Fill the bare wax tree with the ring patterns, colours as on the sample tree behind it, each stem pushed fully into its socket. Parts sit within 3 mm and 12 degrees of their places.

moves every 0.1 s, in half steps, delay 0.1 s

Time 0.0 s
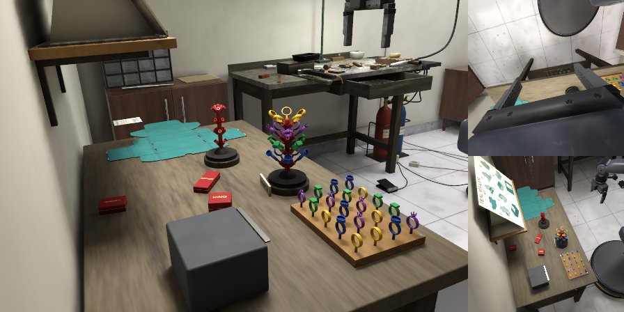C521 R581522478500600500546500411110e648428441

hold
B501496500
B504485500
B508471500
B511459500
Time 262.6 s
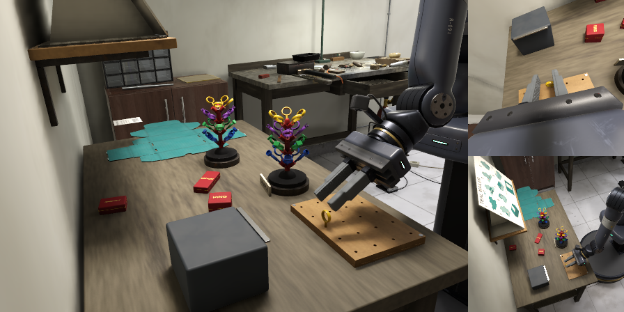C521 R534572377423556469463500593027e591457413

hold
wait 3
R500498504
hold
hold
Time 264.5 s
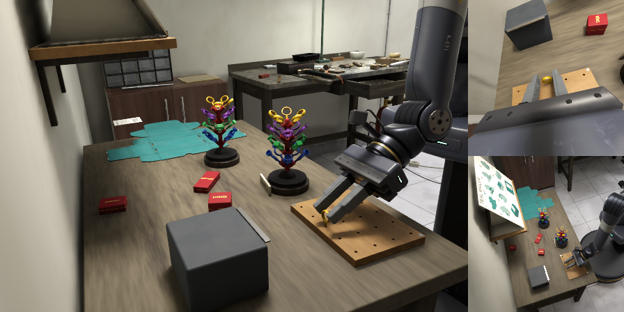C521 R534579377423556469463500593027e588462410

hold
hold
R502498502500500502493
hold
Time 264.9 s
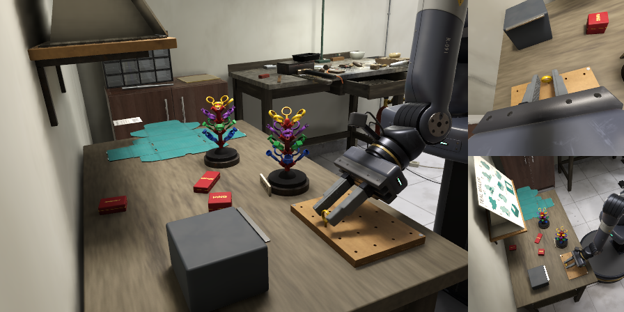C521 R534579377423556469463500593027e588463409

R500498502500500500500
hold
hold
hold
R502480502
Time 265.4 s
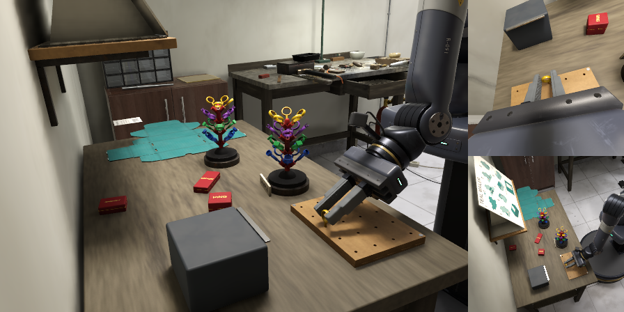C521 R534579377423556469463500593021e588463409

R502460502
R499442506496504498500
R493432509489510493500
R484432521470530481500
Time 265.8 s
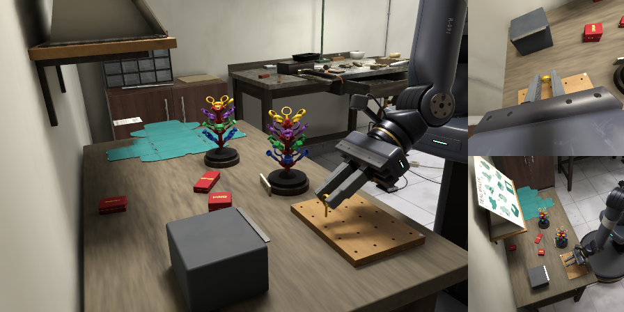C521 R534570378423556470465502594021e591457413

R477440534451550469500
R470448543439562464500
R467456545437566464500
R467460547435572465500
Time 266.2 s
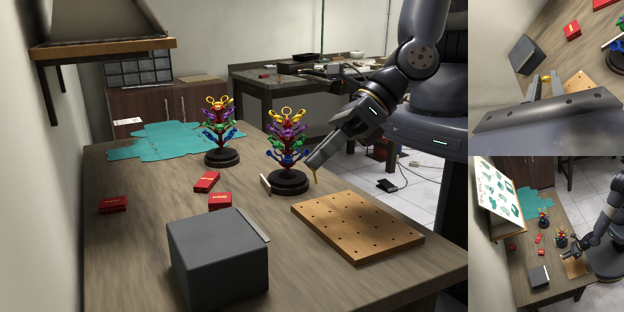C521 R528558385427564476506541591021e594446427

R467464547435574467500
R469468547439574470500
R469470549439578470500
R469472549438578474500
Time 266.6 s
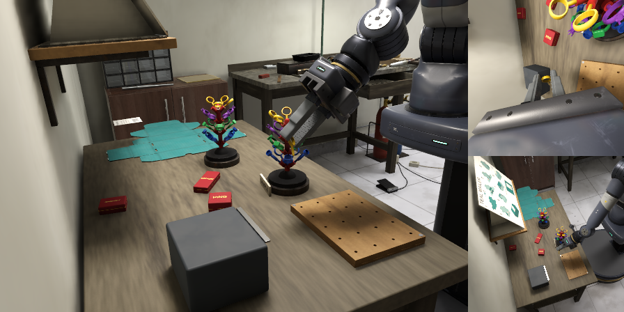C521 R521550395432572484560567544021e596440437

R469476549440580474500
R469478549440582476500
R469480547442580478500
R469482549442582478500
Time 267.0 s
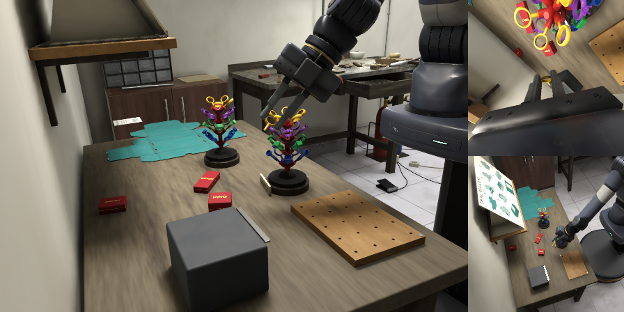C521 R514545405438578489577557470021e596437445

R469482549444584478500
R469484549446584479500
R467484549446586481500
R469488549450584481500
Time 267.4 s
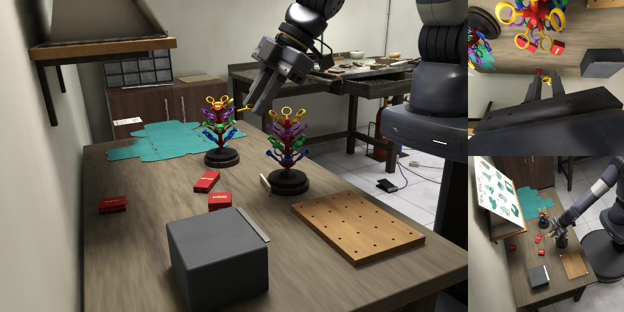C521 R506542415446584492544520412021e594436450

R469488549450586481500
R465490551449590483500
R465490551453588483500
R467492551456588482500
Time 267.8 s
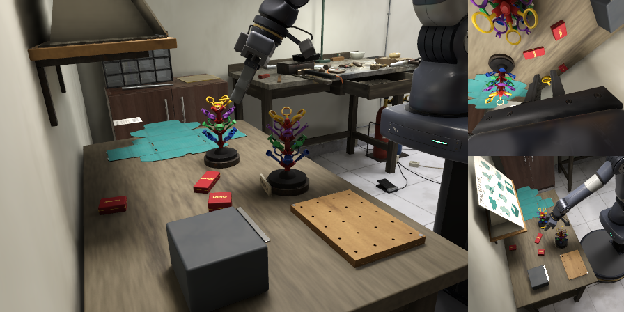C521 R499539426453588493480482404021e590437454

R465492551456592482500
R465496551459592484500
R465498551460594482500
R467498551462594482500
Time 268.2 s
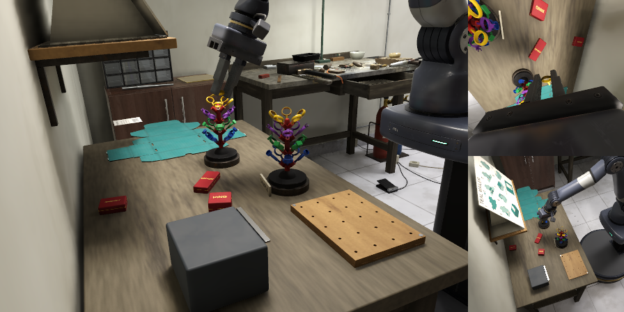C521 R491538437461592494422464450021e584439458

R467500553464594482500
R467502553466594483500
R467504553468596483500
R469508549472596481500
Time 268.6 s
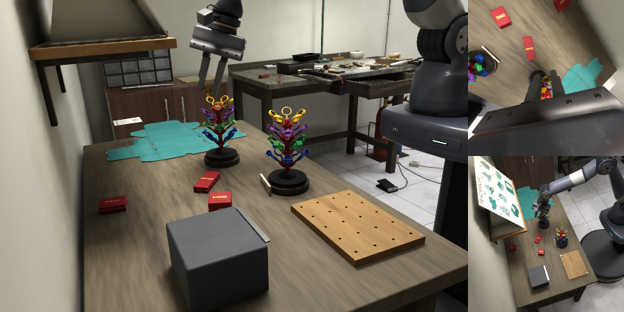C521 R483539448470595493407472523021e576444462

R471512549474596481500
R475514546478590482500
R480514538483578484500
R489516529489556489500
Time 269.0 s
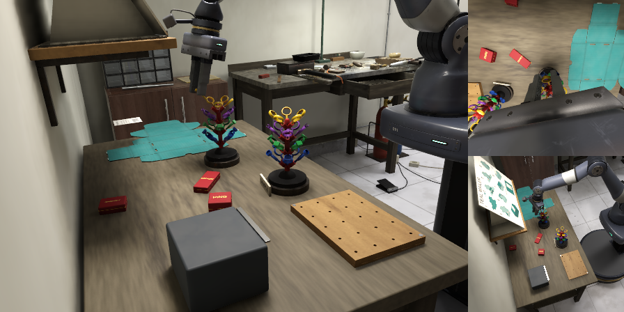C521 R477541458479598493442493581021e568450466

R498516522493536493500
R505512513496518498500
R508506505
R506502501
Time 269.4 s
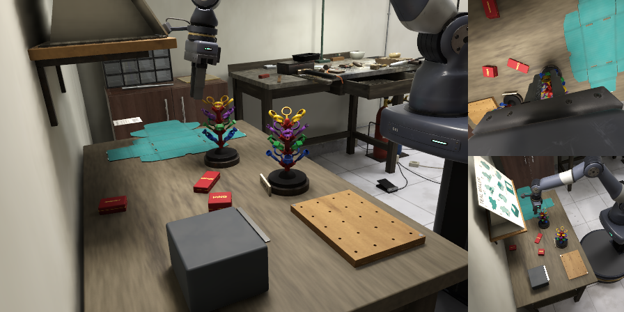C521 R476545462482598493463500593021e564453468

R502500500500500500500
hold
R502498500
hold
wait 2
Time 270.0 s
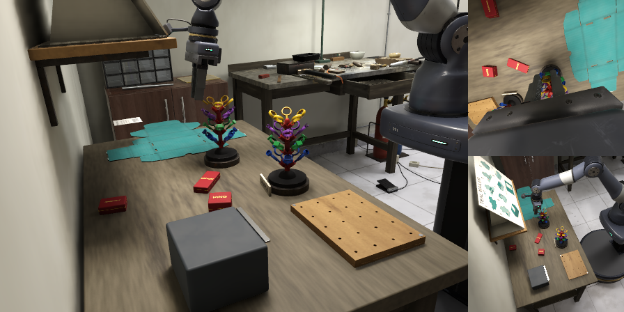C521 R476545462482598493463500593021e564453468

R502498498
hold
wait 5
R508502501
R512504499
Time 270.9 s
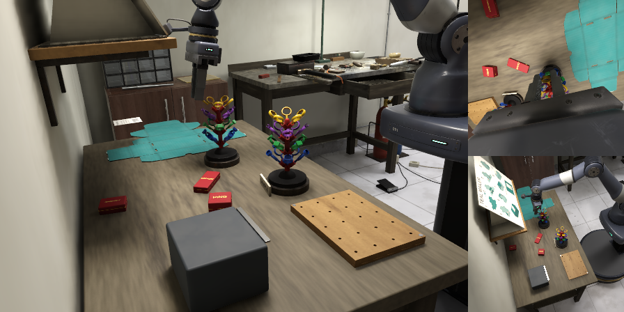C521 R476545461482598493463500593021e564453468

R512506499
R508506501
R508504503
R508504505
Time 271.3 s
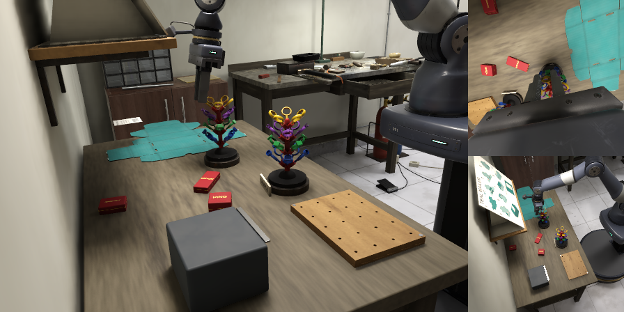C521 R478547461482598493463500593021e565452468

R506502503
R506502503
hold
hold
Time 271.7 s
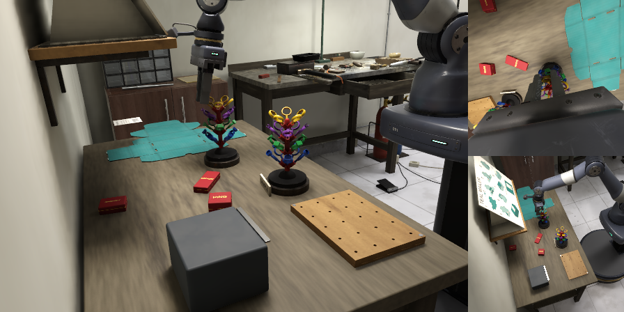C521 R479548462482598493463500593021e566452468

R502500500
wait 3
R504502502
R508506503
R510506503
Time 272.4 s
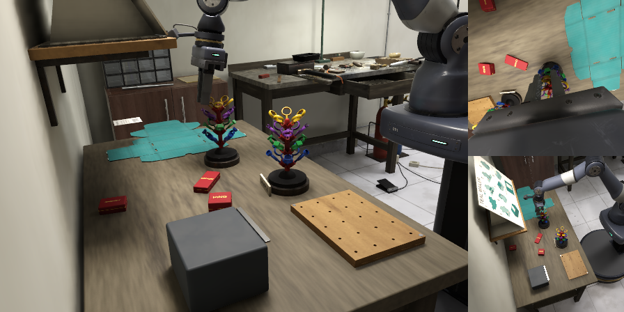C521 R480548462482598493463500593021e566452468

R508504503
R506502503
hold
hold
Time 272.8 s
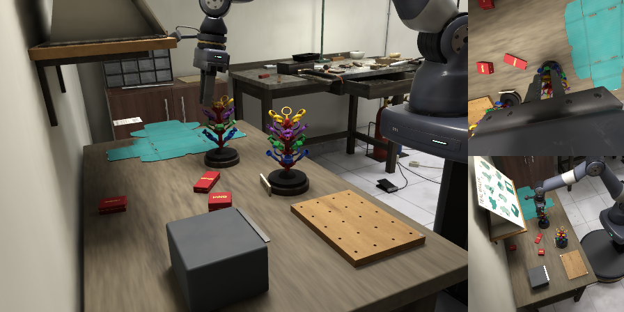C521 R481549462482598493463500593021e566452468

hold
R502500502500500498506
hold
hold
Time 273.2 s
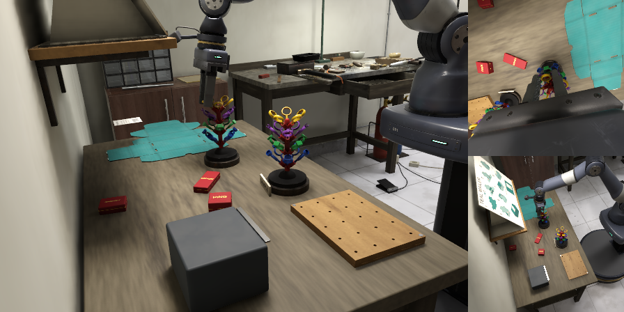C521 R481549463483598493463500593027e566452468

R502498500
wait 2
R496482498
R490466495
R492452495
R506446497500500498540
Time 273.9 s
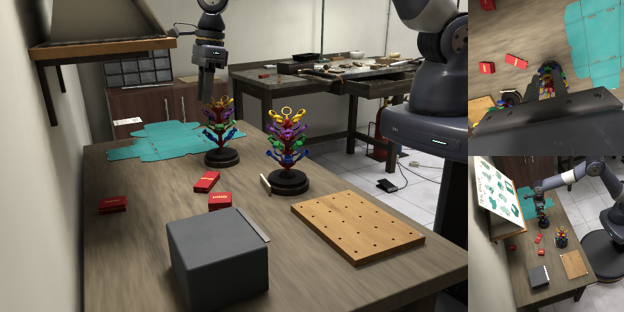C521 R480546462483598493463500593027e566451468

R538442504503500494540
R573444511505500488540
R601444516506500484540
R609448519506500484540
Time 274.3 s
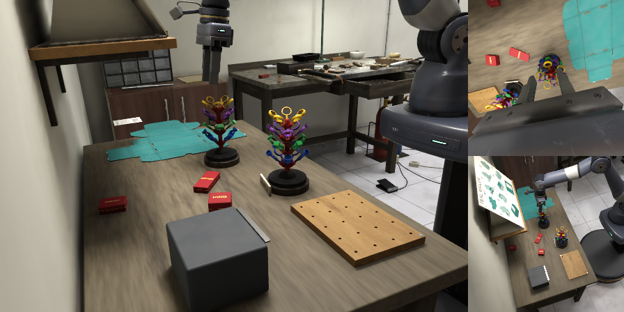C521 R487534463487599495463500593047e574445468

R601456518505500486534
R581466514503500488500
R559476510503500490500
R539482508503500494500
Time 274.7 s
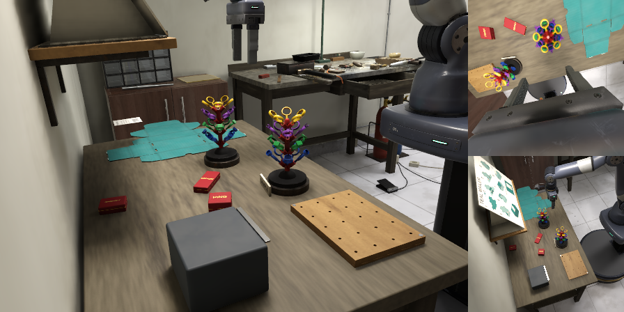C521 R508525466497600499463500593083e589436469

R524490504
R512494503500500498500
hold
R502498500
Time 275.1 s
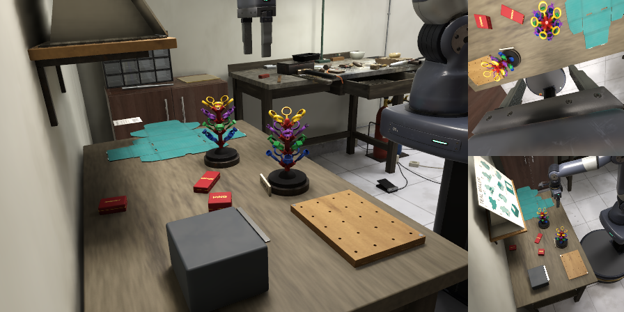C521 R514522467500600500463500593090e593434469

hold
hold
hold
hold
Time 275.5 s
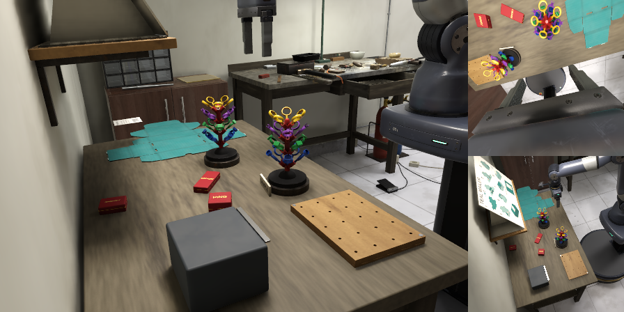C521 R514522467500600500463500593090e593434469

hold
hold
hold
hold
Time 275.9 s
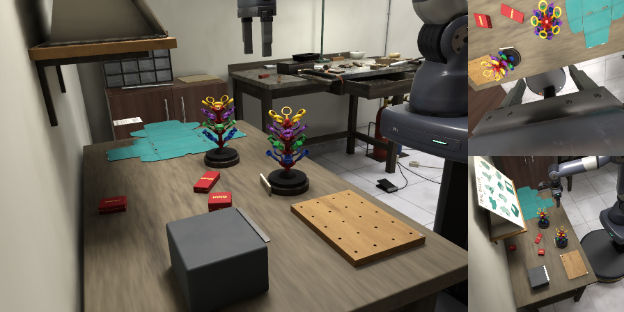C521 R514522467500600500463500593090e593434469

done
